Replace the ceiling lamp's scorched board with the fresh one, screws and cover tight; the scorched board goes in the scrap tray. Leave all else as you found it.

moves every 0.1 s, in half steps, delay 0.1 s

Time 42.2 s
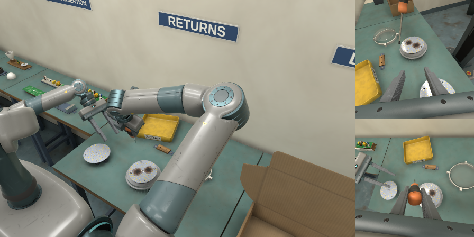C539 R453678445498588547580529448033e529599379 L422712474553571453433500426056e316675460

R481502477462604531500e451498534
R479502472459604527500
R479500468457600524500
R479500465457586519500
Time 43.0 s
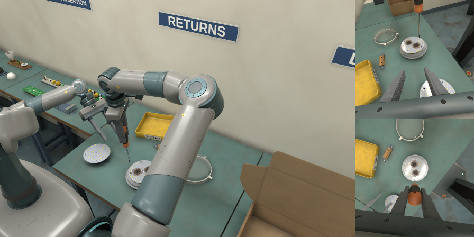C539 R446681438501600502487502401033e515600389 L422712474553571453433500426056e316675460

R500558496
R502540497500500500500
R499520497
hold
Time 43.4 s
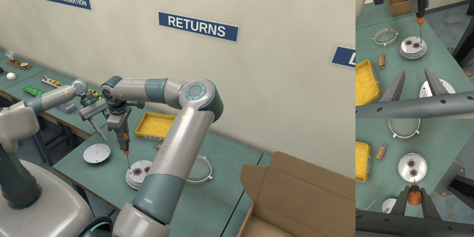C539 R446690437500600500484500401033e516604391 L422712474553571453433500426056e316675460

hold
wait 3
R502498497
R504498498 L502498497
hold
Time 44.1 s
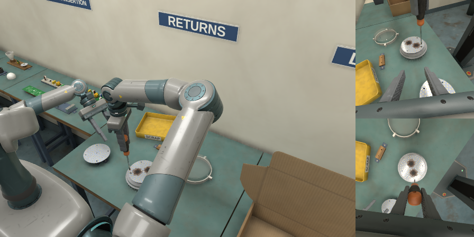C539 R446691437500600500484500401033e516605391 L422712474553571453433500426056e316675460

hold
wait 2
R502504497
R505512496501500503500
R505516496
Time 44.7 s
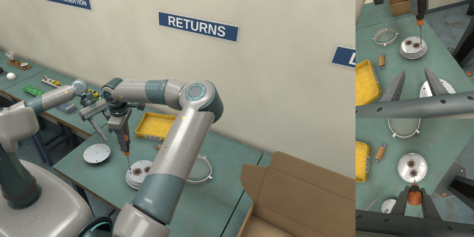C539 R447691437500600500484500401033e516605391 L422712474553571453433500426056e316675460

R504516498
R502514497
R499512497
R498508496
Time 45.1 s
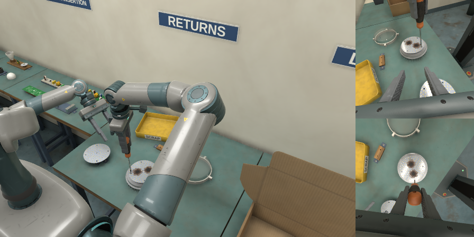C539 R447694437499600500484500401033e517607391 L422712474553571453433500426056e316675460

R499506497500496500500
R501504498500474500500
R501506498500446500500
R501506498500408500500
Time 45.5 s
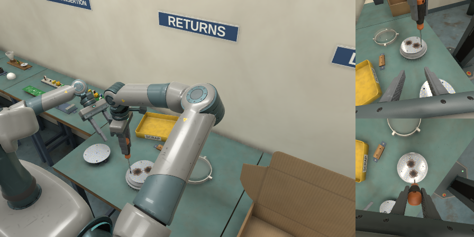C539 R447695437499600500487500401033e517608392 L422712474553571453433500426056e316675460

R501506498500378500500
R501506498500360500500
R501506498500352500500
R501506498500350500500 L501496498
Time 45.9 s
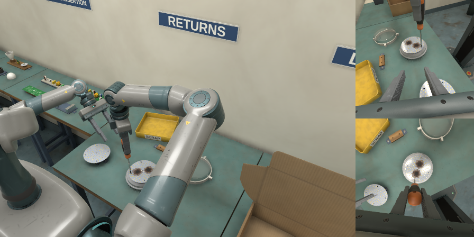C539 R447695438499600499546500411033e519613394 L422712474553571453433500426056e316675460

R501504498500350500500
R499504497500350500500
R499504497500350500500
R499504497500350500500
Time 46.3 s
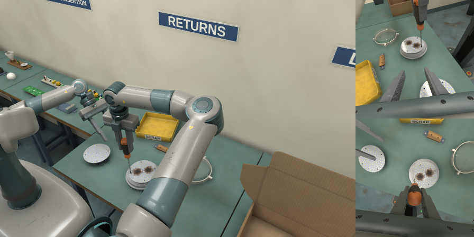C539 R447695438500600499597500476033e520620395 L422712474553571453433500426056e316675460

R500504496500350500500
R500504496500348500500
R502504497500348500500e501528505
R502504497500350500500
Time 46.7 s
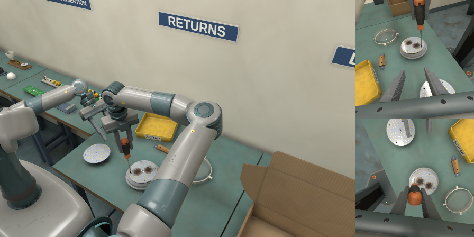C539 R446695438501600499581500558033e520626397 L422712474553571453433500426056e316675460

R502504497500350500500
R502504497500350500500
R502504497500350500500
R502504497500350500500
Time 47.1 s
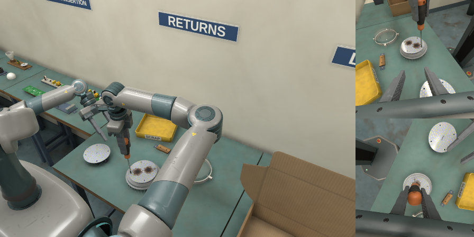C539 R446695437501600500509500600033e520629397 L422712474553571453433500426056e316676460

R503504495502348501500
R503504495502348501500
R503502495502350501500
R502504497500350500500
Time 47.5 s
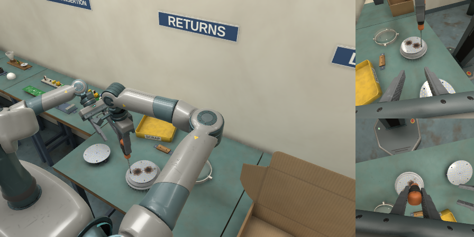C539 R446695437501600501430500572033e521634398 L422712474553571453433500426056e316676460

R502504497501350498500e504518500
R502504497501352498500
R504502498500356500500
R503504499500372500500
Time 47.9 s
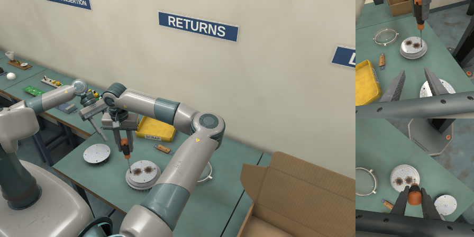C539 R447695437500600501400500495033e522636398 L422712474553571453433500426056e316675460

R503504499500394500500
R501504498500430500500
hold
hold
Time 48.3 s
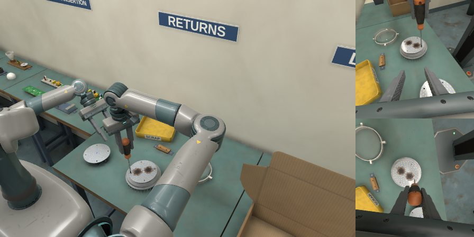C539 R447695437499600501423500437033e522639398 L422712474553571453433500426056e316675460

hold
hold
hold
R502474497
R502448497500508500500
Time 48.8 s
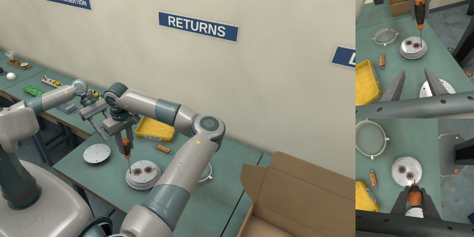C539 R447695437499600500427500432033e522639398 L422712474553571453433500426056e316675460

R508436498500542500500
R513446498500582500500
R518470501500614500500
R521488503499630502500
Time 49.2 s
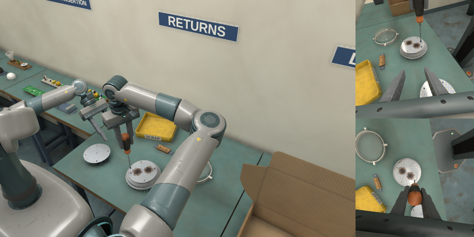C539 R448687437499600501415500448033e522633397 L422712474553571453433500426056e316675460

R523498504499638502500e514478487
R524500502499640502500e515476486
R522502501499642502500
R521502500499642502500
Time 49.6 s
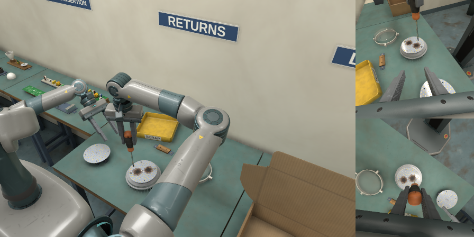C539 R451686438499600501402499521033e525629395 L422712474553571453433500426056e316675460

R522502501499642502500
R523502504499640502500
R524502502499640502500
R522502501497640501500e510476487
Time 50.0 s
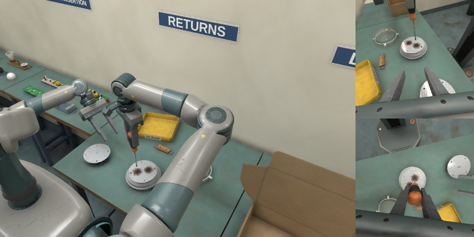C539 R455687439499600501448499586033e527626392 L422712474553571453433500426056e316675460

R522502501497642501500
R521502503497642501500
R523502504500642500500
R523502504500640500500
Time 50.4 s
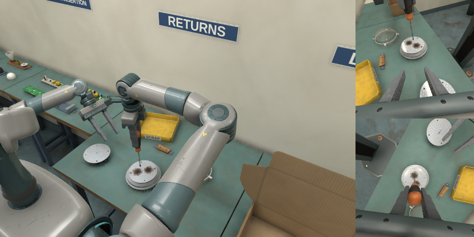C539 R459688440499600500527500596033e529622390 L422712474553571453433500426056e316675460

R524502502500640500500
R522500501499640502500e503470486
R522502501499642502500
R522502501497642501500
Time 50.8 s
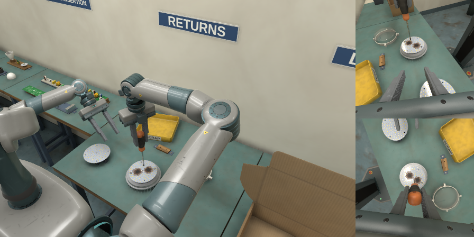C539 R462689441499600500588501547033e530617388 L422712474553571453433500426056e316675460

R522502501498640499500
R521502503498640499500
R521502503498640499500
R521502503499642502500
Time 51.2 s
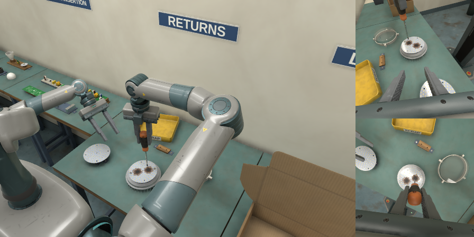C539 R466689442499600500595501469033e530612385 L422712474553571453433500426056e316675460

R524502502499642502500e494464487
R524502502500640500500e491462488
R522500501498638499500
R520500502498632499500
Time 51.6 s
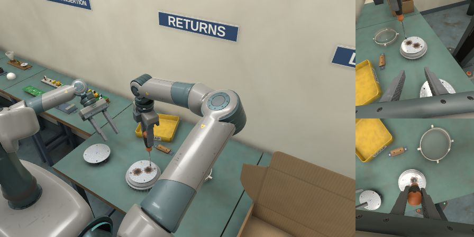C539 R470690442498600500543501410033e530606383 L422712474553571453433500426056e316675460

R518500501497612501500
R513500501499586502500
R510500499500552500500
R505498499500526500500
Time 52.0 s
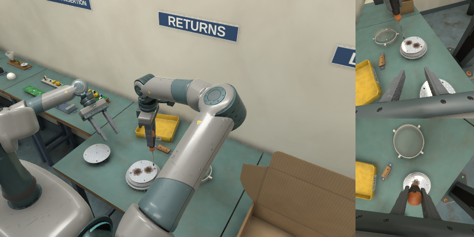C539 R473691443499600500477500403033e528601381 L422712474553571453433500426056e316675460

R502498497
hold
hold
hold
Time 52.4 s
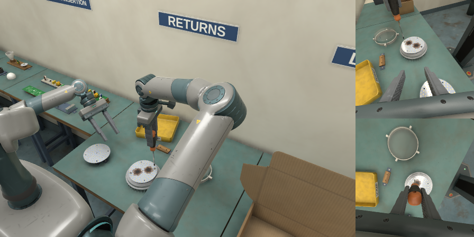C539 R473691443499600500466499406033e528600381 L422712474553571453433500426056e316675460

R500506496
R500512496
R500518496
R499516497
R499514497
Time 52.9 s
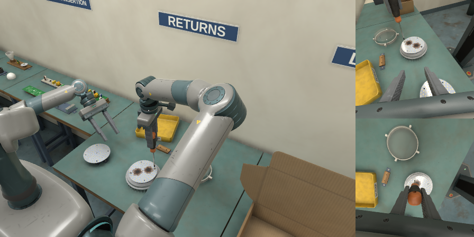C539 R473693443499600500466499406033e528601381 L422712474553571453433500426056e316675460

R499512497
R500508496501500498500
R502506497501496498500
R502504497500474500500
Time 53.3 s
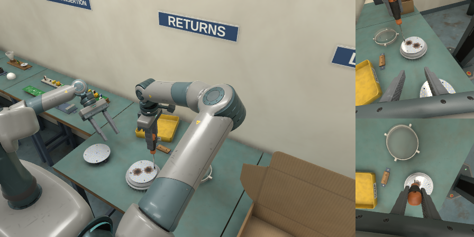C539 R473695443499600500466500406033e528602382 L422712474553571453433500426056e316675460

R501506498500446500500
R501506498500410500500
R501506498500382500500
R501506498500364500500
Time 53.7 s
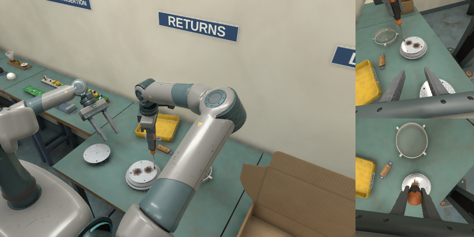C539 R473695443499600500499500400033e529605382 L422712474553571453433500426056e316675460

R501506498499356502500
R501506498499352502500e512546511
R501506498499352502500
R501506498500352500500
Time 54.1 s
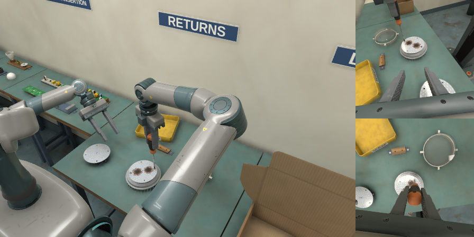C539 R473695444500600499572500431033e532612384 L422712474553571453433500426056e316675460

R499504497500352500500
R499504497500352500500
R499504497499352502500
R500504496499352502500e508534507
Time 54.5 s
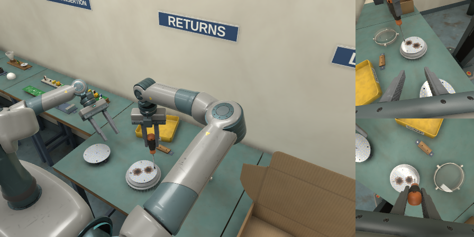C539 R472695444501600499600499508033e533617385 L422712474553571453433500426056e316675460

R500504496499352502500
R500504496500352500500
R500504496500352500500
R500504496500352500500
